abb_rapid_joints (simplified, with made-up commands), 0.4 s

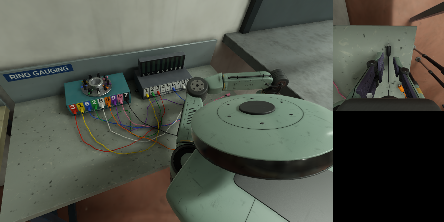R joints 57 108 81 85 -107 -100 -24, 117 -536 64, 0 0 -100, -87 50 0, 23. Torso joints 583. Base. Camera 168 288 792, 34 -55 -76, -80 -60 8
MoveAbsJ [56.6,107.7,81.0,84.9,-107.4,-100.0,-24.3], v10, fine, tool0;
g_MoveTo 23.2;
Set_torso [583.2];
Set_base [0.0,0.0,0.0];

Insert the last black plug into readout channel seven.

MoveAbsJ [56.4,106.8,81.6,86.0,-106.2,-99.3,-24.6], v20, fine, tool0;
Set_base [0.1,-0.1,0.0];
